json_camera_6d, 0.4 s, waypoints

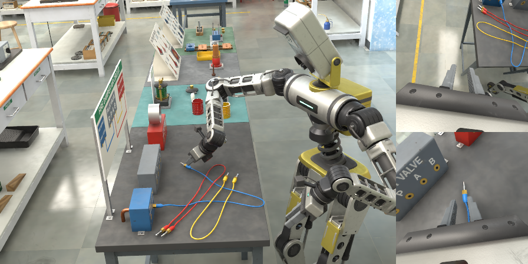R -27 121 2036, -47 47 75, 66 -38 65, 26. L 279 266 1466, -58 65 50, 24 -45 86, 28. Base. Camera 1088, -6 -89 -46
{"right": {"position": [-0.027, 0.121, 2.036], "rotation": [-0.590, -0.797, 0.132, 0.656, -0.378, 0.653], "gripper": 0.026}, "left": {"position": [0.279, 0.266, 1.466], "rotation": [-0.783, -0.613, -0.108, 0.235, -0.452, 0.861], "gripper": 0.028}, "base": [0.000, 0.000, 0.000]}

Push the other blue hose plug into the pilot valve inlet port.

{"right": {"position": [-0.026, 0.123, 2.042], "rotation": [-0.547, -0.819, 0.170, 0.716, -0.354, 0.601], "gripper": 0.026}, "left": {"position": [0.279, 0.266, 1.466], "rotation": [-0.783, -0.613, -0.108, 0.235, -0.452, 0.861], "gripper": 0.028}, "base": [0.000, 0.000, 0.000]}
